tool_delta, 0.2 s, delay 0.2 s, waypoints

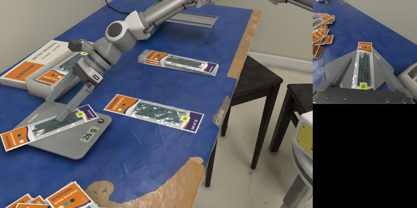R -256 482 639, -68 60 -42, -51 1 86, 80. Camera 552, 0 60 80, 100 0 0

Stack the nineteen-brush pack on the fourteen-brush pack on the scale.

R503489462492507529494
